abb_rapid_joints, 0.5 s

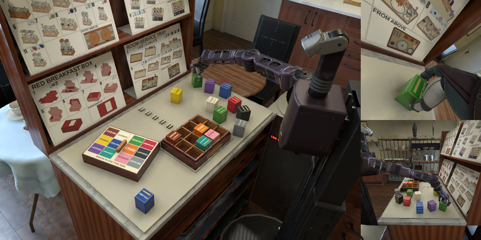R joints 81 51 -106 35 73 -48 60, 572 -567 72, 0 0 -100, 50 -86 0, 47, tips 13 9 105, 20 69 105, 6 68 105, -9 34 52, -18 33 47. Torso joints 738. Base. Camera 277 918 994, 19 -74 -64, -96 -28 3
MoveAbsJ [80.6,51.1,-106.1,35.3,72.5,-47.6,60.0], vmax, fine, tool0;
g_MoveTo 46.8;
Set_thumb [12.8,9.1,104.6];
Set_index [19.7,68.6,105.4];
Set_middle [5.6,68.5,105.2];
Set_ring [-8.6,33.7,52.4];
Set_little [-17.8,33.2,47.5];
Set_torso [737.6];
Set_base [0.0,0.0,0.0];

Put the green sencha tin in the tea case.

MoveAbsJ [85.6,54.1,-106.0,41.1,70.0,-52.3,60.8], vmax, fine, tool0;
g_MoveTo 32.1;
Set_thumb [13.8,31.1,100.6];
Set_index [18.7,57.6,104.4];
Set_middle [5.4,56.5,103.1];
Set_ring [-8.5,34.5,48.6];
Set_little [-17.5,33.3,43.6];
Set_base [-0.1,0.0,0.0];
